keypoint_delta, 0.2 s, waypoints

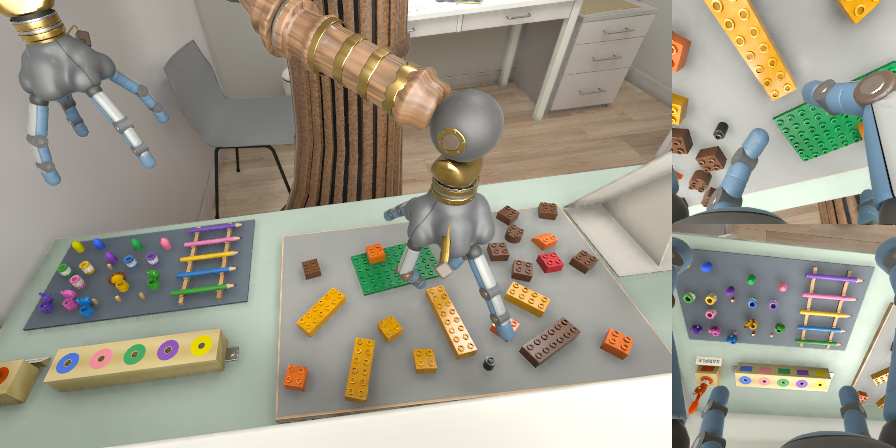R -438 326 566, 0 100 0, 83 0 -56, 195, tips 0 -110 179, 109 0 179, 0 109 179, -109 0 179. L 133 516 384, 0 100 1, -87 0 -49, 53, tips 0 37 179, 145 0 158, 0 -36 179, -145 0 158. Base. Camera 595, -6 71 70, 100 9 0

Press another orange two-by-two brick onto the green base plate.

R500500500 L571505441507500482496500513t500501500i500500500m500500500r499500499 B500500500
